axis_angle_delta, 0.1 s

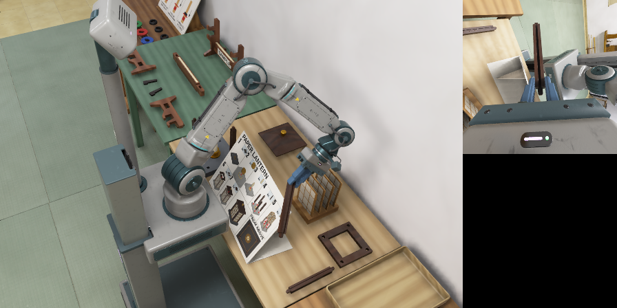R 383 -172 353, -71 -2 -70, -69 21 69, 19. Base. Camera -248 -878 1498, 32 59 -74, 89 -46 2

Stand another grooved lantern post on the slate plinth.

position: -1.3 4.8 0.3; rotation: 0.70 0.02 0.71 9.9; gripper: 0.0
base: 0.0 0.0 0.0
